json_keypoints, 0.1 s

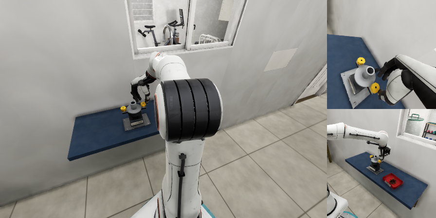R 593 -199 151, 1 -1 -100, 98 22 1, 38, tips 8 40 174, 34 99 178, 8 99 179, -14 57 94, -30 56 85. Base. Camera 8 101 614, 60 -48 -64, -63 -78 0
{"arm": {"points": [591.9, -197.5, 270.8, 565.2, -205.5, 150.6, 621.4, -193.0, 151.1], "thumb": [8.0, 40.2, 174.4], "index": [34.1, 98.9, 178.3], "middle": [8.5, 99.4, 178.5], "ring": [-13.8, 56.8, 94.0], "little": [-30.0, 55.7, 84.8]}, "base": [0.0, 0.0, 0.000]}

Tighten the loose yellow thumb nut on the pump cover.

{"arm": {"points": [589.8, -175.4, 267.4, 554.1, -184.4, 147.4, 626.2, -168.2, 147.5], "thumb": [16.0, 23.2, 177.4], "ring": [-13.9, 56.7, 94.1], "little": [-30.4, 55.4, 84.7]}, "base": [-0.2, -0.1, 0.000]}
